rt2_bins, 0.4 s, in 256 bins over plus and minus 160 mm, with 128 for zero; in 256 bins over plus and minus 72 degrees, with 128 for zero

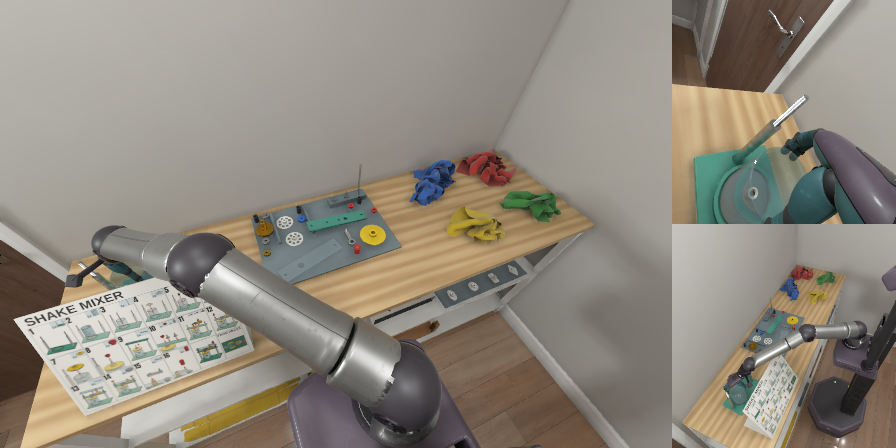R 627 533 135, 2 -1 -100, 76 65 1, 86, tips 15 -5 125, 24 96 125, 6 96 126, -10 43 56, -22 42 51. Base. Camera 16 128 833, 61 -25 -75, -37 -93 0

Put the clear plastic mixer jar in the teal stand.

0 128 128 122 128 128 128 65 128 128 128 128 128 128 128 128 128 128 128 128 128 128 128 128 128 128
